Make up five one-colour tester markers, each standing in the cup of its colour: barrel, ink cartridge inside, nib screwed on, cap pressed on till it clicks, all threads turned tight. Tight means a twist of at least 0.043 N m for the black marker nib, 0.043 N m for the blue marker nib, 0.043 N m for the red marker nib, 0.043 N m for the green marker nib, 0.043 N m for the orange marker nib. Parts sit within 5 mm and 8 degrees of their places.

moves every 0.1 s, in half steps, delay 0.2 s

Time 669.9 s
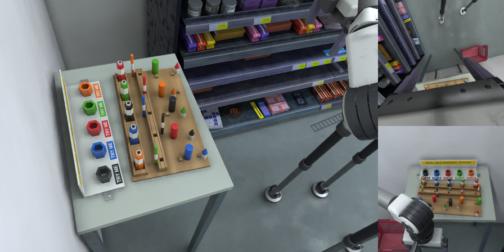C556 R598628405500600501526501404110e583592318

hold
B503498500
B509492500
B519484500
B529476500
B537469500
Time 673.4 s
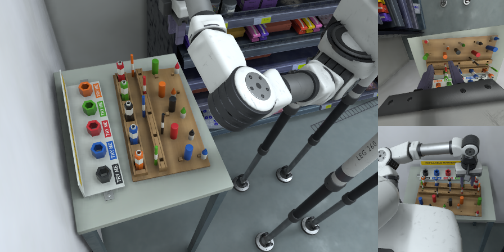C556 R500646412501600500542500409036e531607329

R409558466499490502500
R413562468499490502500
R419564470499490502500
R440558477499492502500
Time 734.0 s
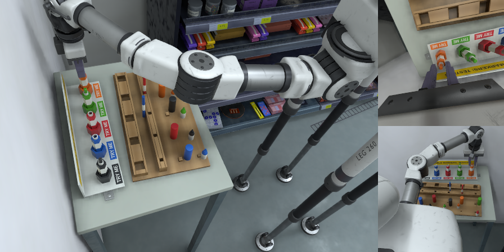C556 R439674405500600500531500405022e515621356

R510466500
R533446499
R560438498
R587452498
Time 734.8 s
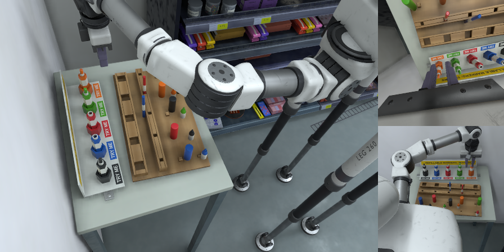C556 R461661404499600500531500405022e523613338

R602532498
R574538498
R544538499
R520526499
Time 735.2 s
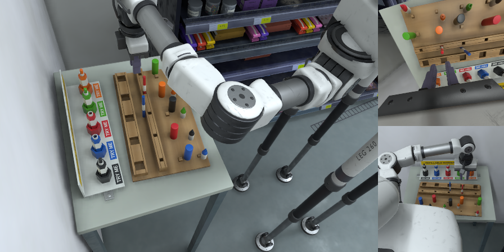C556 R482667404499600500531500405022e530614327

R507514500
hold
hold
hold
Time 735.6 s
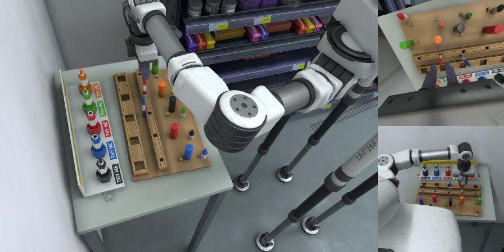C556 R484670404500600500532500405022e530615325

R502510501
R504520501
R503524500
R500522500499500502484
R500514500
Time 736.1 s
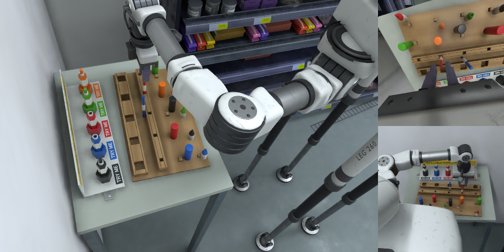C556 R485674404500600500531500405022e530617325

R502506501500500500500
R500502500
hold
hold
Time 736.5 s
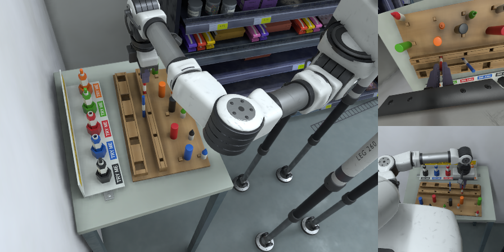C556 R485676404500600500531500405008e530618325

R500502500500500500497
R500502500500500500504
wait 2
R500486500
R498468499
R497440498
R495420494
R489406488
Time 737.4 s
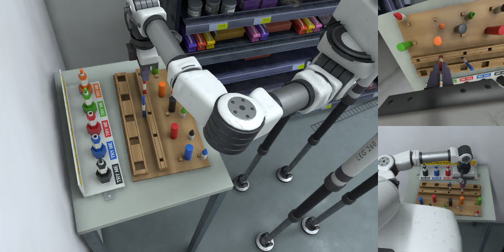C556 R484671404500600500532500405008e530615325

R481404479
R470408469
R462414461
R451428451
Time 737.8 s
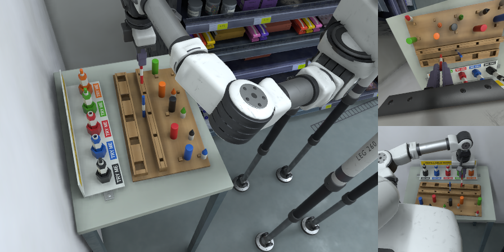C556 R481652400500600500531500405008e532606327

R443442443
R434462434
R430480429
R430502429
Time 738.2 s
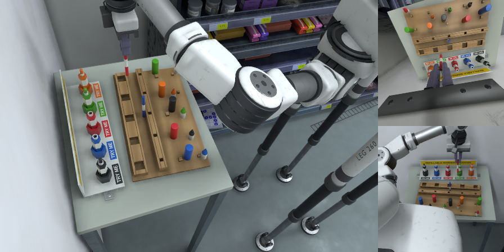C556 R470637389500600500531500405008e533602328

R432522430
R440546439
R451562451
R469560471
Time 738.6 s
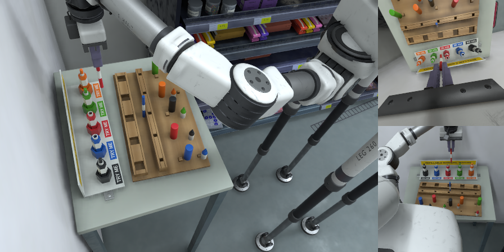C556 R456638375500600500531500405008e530605330

R486548488
R500528497
R501512498
hold
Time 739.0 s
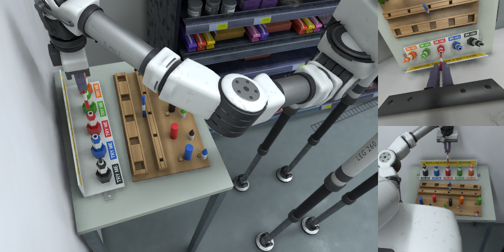C556 R450650370500600500531500405008e529610329

hold
hold
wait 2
R503506502
R505512503
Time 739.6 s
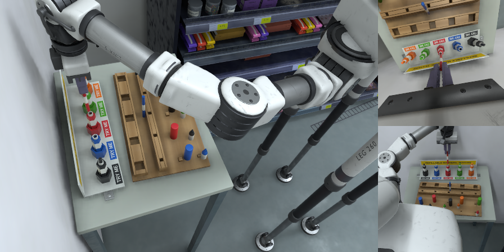C556 R450650369500600500531500405008e529610329

R503518502
R502520501
R500526500
R500534500
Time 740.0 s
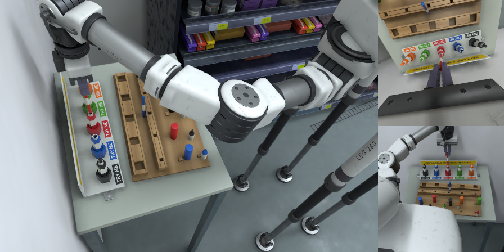C556 R451654370500600500531500405008e530612328

R500552500
R501566498
R501566498
R500558500
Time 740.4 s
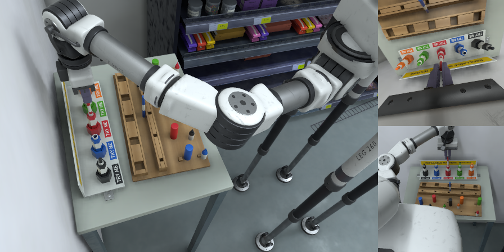C556 R451664370500600500531500405008e530617326

R499542502
R500526500
R500510500
hold
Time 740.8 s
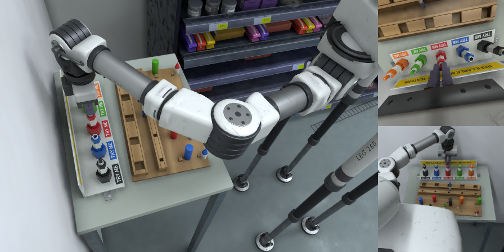C556 R451673370500600500531500405008e530621325

hold
R500500500500500500514
hold
hold
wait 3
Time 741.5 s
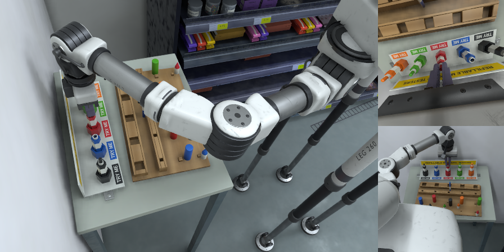C556 R451674370500600500532500405018e530622325

hold
hold
hold
hold
hold
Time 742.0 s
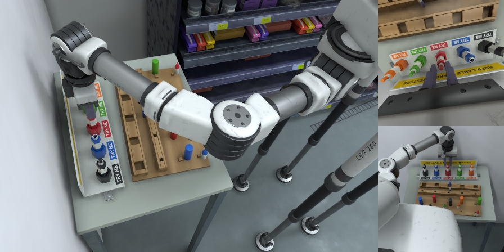C556 R451674370500600500532500405022e530622325

R505486503
R516470509
R544460521
R571458531
R590466539
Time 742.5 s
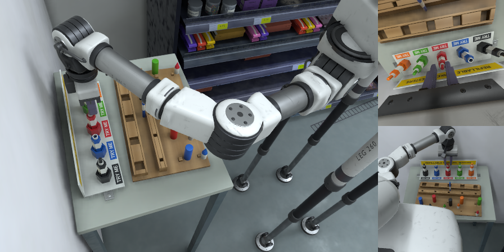C556 R455669372500600500532500405022e531619323

R598480545
R597498546
R592512543
R567528530
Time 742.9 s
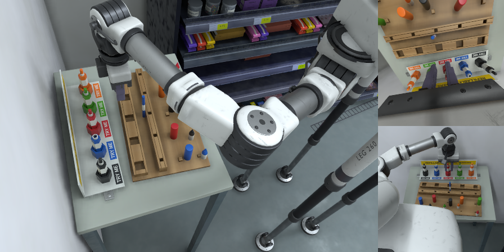C556 R475664381499600500531500405022e538615316

R537536516
R514528508
R503514502
R502504501
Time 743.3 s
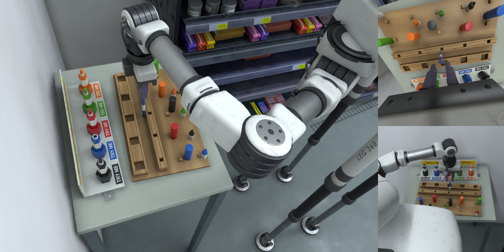C556 R485670385500600500532500405022e540617313

hold
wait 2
R500510500
R500520500
R502524501
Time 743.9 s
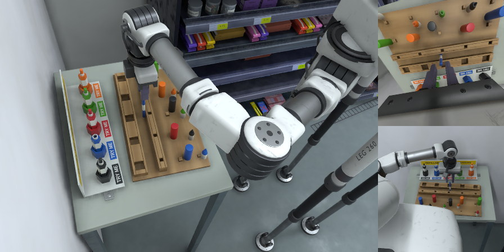C556 R485670385500600500532500405022e540618313

R500522500500500500484
R500514500
R500506500
hold
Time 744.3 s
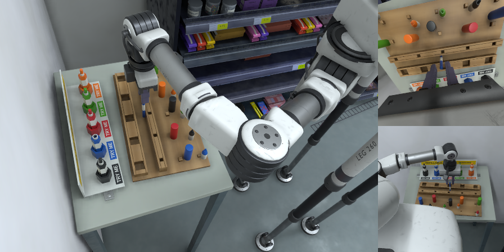C556 R485675385500600500531500405022e540620313

hold
hold
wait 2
R498486499
R497468498
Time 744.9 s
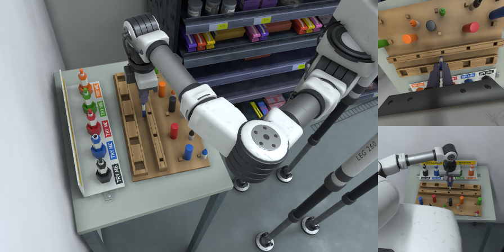C556 R485676385500600500531500405008e540620313

R488444486
R476426471
R463422455
R454428443
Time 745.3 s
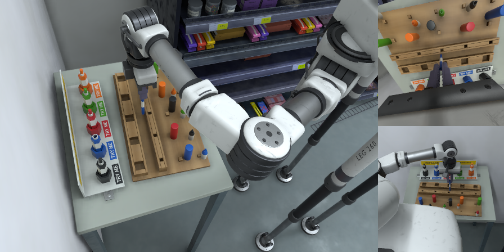C556 R483667383500600500531500405008e541615313

R447438436
R442446433
R440456429
R437464426500500500500
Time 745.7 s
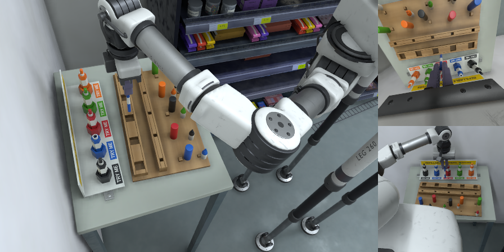C556 R473652371500600500531500405008e541610314

R439478427
R446494435
R465514456
R483526479
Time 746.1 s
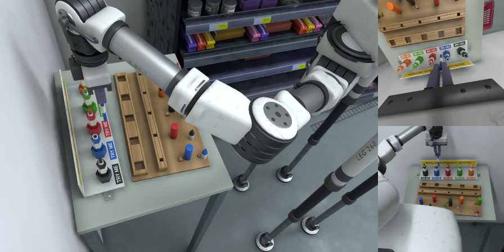C556 R460646356500600501531500405008e539609318

R493522495
R498512499
hold
hold
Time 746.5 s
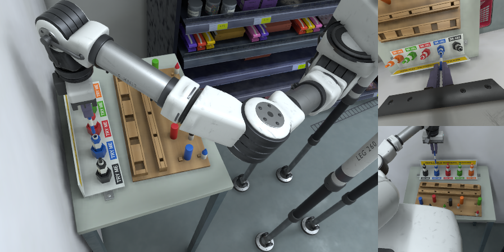C556 R456650352500600500531500405008e538611318

hold
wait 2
R502506501
R503512502
R502518501
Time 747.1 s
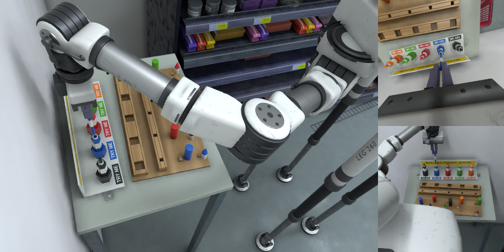C556 R456650352500600500531500405008e538611318

R502520501
R500528500
R500536500
R500552500
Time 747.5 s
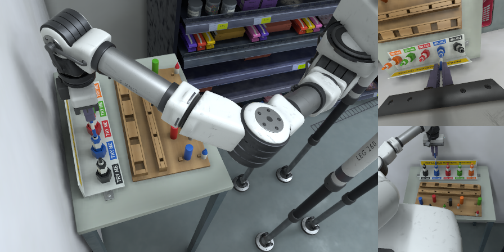C556 R457655352500600500531500405008e538613317

R500566500
R501568498
R500558500
R500542500
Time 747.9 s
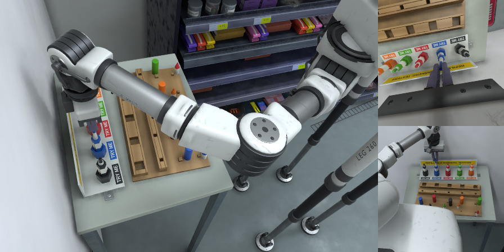C556 R457667352500600500531500405008e539619315

R500526500
hold
R500502500
hold
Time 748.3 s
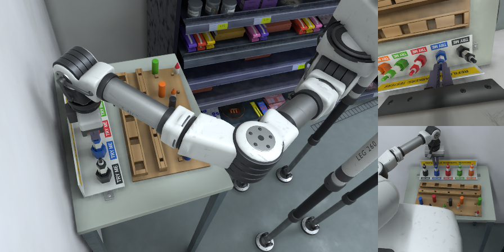C556 R457674352500600500531500405008e539622314

hold
R500500500500500500514
hold
hold
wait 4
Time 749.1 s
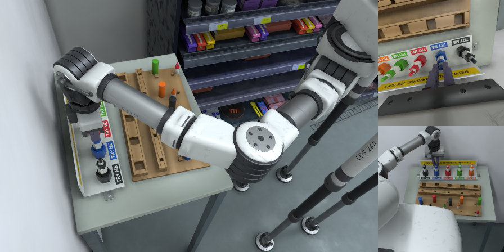C556 R457674352500600500531500405022e539622314

hold
hold
R512492504500492500506
R529484508500482500500
